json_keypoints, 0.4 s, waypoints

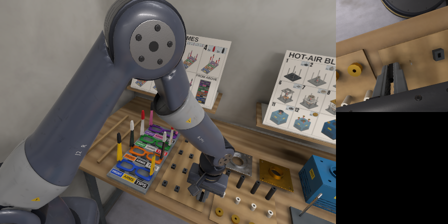R 142 -431 21, 0 0 -100, 56 83 0, 9. Camera -154 -221 568, 81 -19 -55, -18 -98 8
{"arm": {"points": [141.0, -430.8, 140.9, 133.5, -442.8, 20.9, 149.6, -419.2, 20.9]}}

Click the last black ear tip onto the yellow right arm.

{"arm": {"points": [144.9, -425.4, 176.7, 139.8, -434.1, 56.7, 151.1, -417.5, 56.7]}}
